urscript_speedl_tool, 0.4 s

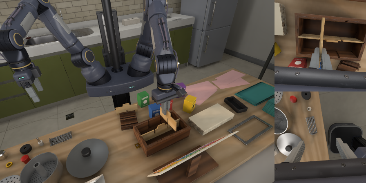R -450 347 509, 0 100 0, -34 1 94, 76. L 95 470 488, 3 100 -6, -91 1 -42, 4. Base. Camera 599, -4 58 81, 100 7 0

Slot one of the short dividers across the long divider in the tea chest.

speedl(in_tool([0.000, 0.000, 0.000, 0.00, 0.00, 0.00]), a=5) # right
rq_move(79) # right
speedl(in_tool([-0.003, 0.001, 0.019, -0.01, -0.02, -0.02]), a=5) # left
rq_move(254) # left
set_base([0.000, 0.000, 0.000])
